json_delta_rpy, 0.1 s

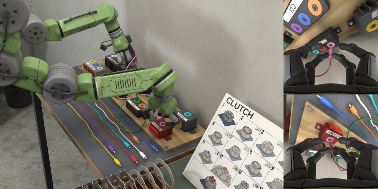R 527 -283 82, 25 34 -91, -60 79 13, 36, tips 18 -26 131, 18 26 130, -18 13 146, -18 -8 143. L 627 102 98, 31 -25 -92, 60 80 -2, 36, tips 18 26 131, 18 -26 130, -18 -11 144, -18 11 143. Base. Camera -161 -1246 904, 45 72 -52, 85 -53 1

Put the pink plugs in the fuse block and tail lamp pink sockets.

{"right": {"position": {"x": 0.0, "y": -0.2, "z": -2.7}}, "left": {"position": {"x": 0.1, "y": 0.2, "z": -2.5}}}
